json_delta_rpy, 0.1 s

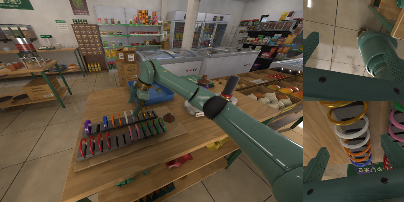R 634 -77 109, 11 43 -90, -99 -2 -13, 87. L 433 378 230, -1 0 -100, 0 -100 0, 110. Base. Head -20 34. Camera 219 -30 421, 78 -28 -56, -34 -94 0

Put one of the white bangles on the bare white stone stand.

{"right": {"position": {"x": 0.7, "y": -0.1, "z": -5.3}}}
